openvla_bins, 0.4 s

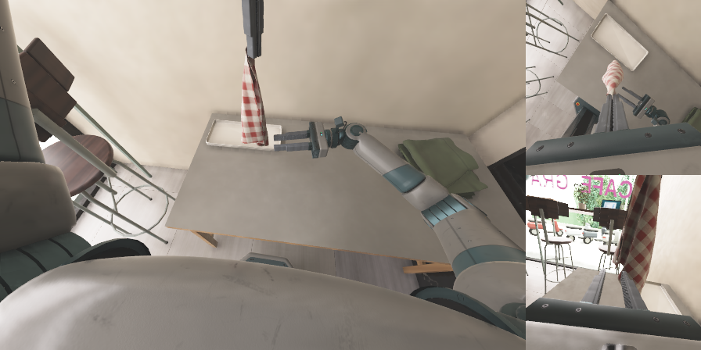R 51 -117 632, -99 6 13, 2 -85 52, 36. L -20 -292 410, 0 53 85, 77 -54 34, 2. Base. Head 8 58. Camera 696, 0 -53 -85

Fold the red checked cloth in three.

110 127 133 128 121 126 69 128 128 128 128 128 128 2 128 128 128 128 128
